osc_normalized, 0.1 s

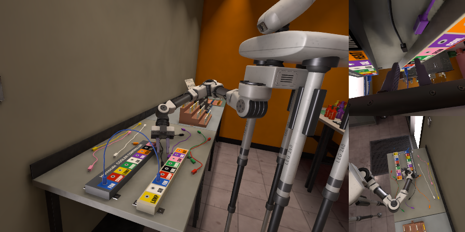R 616 -42 59, 5 77 -64, -100 6 0, 32. Base. Camera 741 717 449, -20 -94 -27, -98 19 8

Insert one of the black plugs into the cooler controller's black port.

[0.001, 0.032, -0.044, -0.010, -0.006, -0.002, 0.62, 0.000, 0.000, 0.000]
